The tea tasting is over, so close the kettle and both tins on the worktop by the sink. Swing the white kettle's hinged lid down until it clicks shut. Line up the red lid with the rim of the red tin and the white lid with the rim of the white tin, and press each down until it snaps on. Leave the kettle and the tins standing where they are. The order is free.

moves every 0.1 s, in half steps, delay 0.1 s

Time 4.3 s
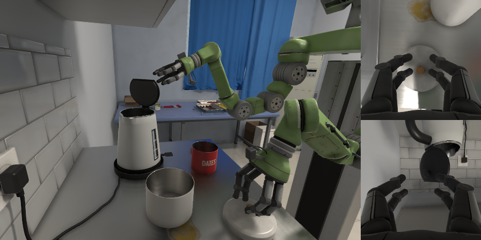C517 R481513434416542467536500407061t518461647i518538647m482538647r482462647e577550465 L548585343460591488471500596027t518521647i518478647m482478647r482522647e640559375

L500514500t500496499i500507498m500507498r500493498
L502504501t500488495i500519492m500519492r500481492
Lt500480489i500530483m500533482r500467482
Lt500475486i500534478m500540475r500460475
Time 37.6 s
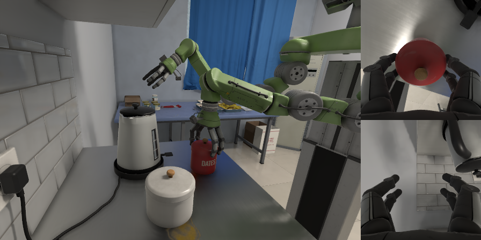C517 R465521461428564472536500407089t518447647i518553647m482553647r482447647e564535479 L528576407497600499438499578094t519555647i518445647m482446647r482554647e603529397

L505520498t500501500i500501500m500501500r500500501
L503512497t500501500i500499500m500499500r500501500
L505508498t500502500i500499501m500499501r500502501
Lt500502500i500499501m500500501r500502500
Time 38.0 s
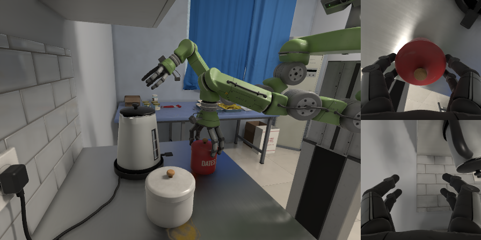C517 R464522461429564472536500407089t518447647i518553647m482553647r482447647e564535479 L527576407499600500438500578098t519557647i518442647m482443647r482556647e603528397

L507498499t500503500i500499501m500499501r500502500
Lt500509500i500492500m500492500r500508500
Li500492499m500491499r500509499
Li500494499m500494499r500506499
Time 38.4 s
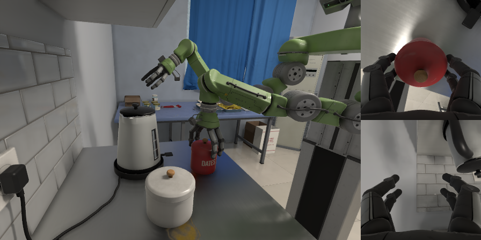C517 R464521461429564472536500407089t518447647i518553647m482553647r482447647e564535479 L528577407499600500438500578110t519563647i518437648m482438648r482562648e604529397

L503496499i500499499
L503480499
L504460500
L516438507i500499500
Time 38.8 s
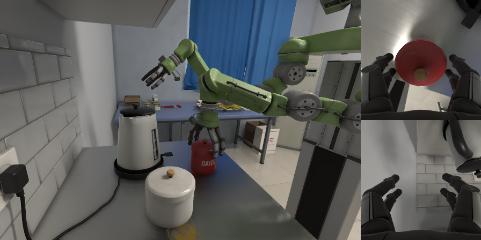C517 R464521461429564472536500407089t518447647i518553647m482553647r482447647e564535479 L527575407499600500438500578116t519567647i518435647m482434647r482566647e604528397

L530428516
L541428525
L548434530
L542450528
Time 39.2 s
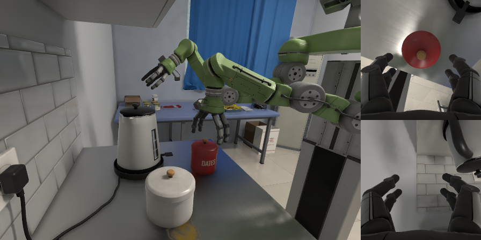C517 R464521461429564472537500407089t518447647i518553647m482553647r482447647e564535479 L533560411498600500438499578117t519567647i518434647m482434647r482566647e609519399

L531466518
L518484508
hold
L503498499
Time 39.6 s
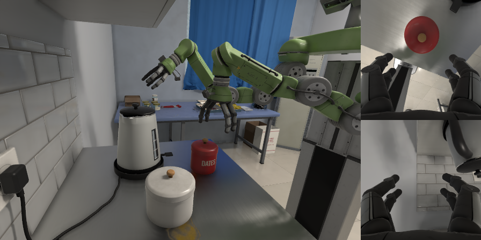C517 R464521461429564472536500407089t518447647i518553647m482553647r482447647e564535479 L538554414499600500438499578117t519567647i518434647m482434647r482566647e611516400

hold
hold
L505498498
hold
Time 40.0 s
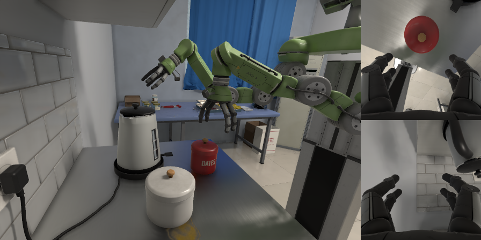C517 R464521461429564472536500407089t518447647i518553647m482553647r482447647e564535479 L538554415499600500438500578117t519567647i518434647m482434647r482566647e611516400

hold
hold
hold
hold
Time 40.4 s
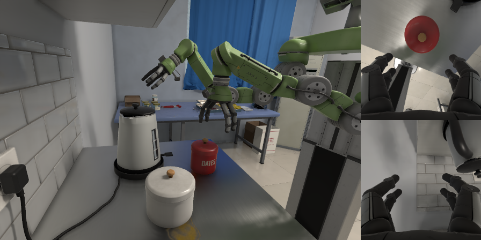C517 R464521461429564472536500407089t518447647i518553647m482553647r482447647e564535479 L538554414499600500438500578117t519567647i518434647m482434647r482566647e611516400

hold
hold
hold
hold
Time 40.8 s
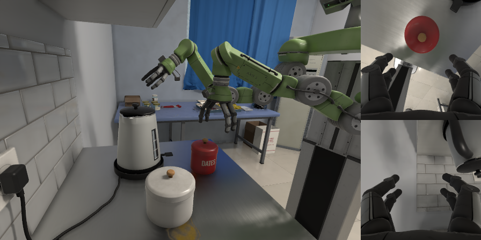C517 R464521461429564472536500407089t518447647i518553647m482553647r482447647e564535479 L538554414499600500438500578117t519567647i518434647m482434647r482566647e611516400

done
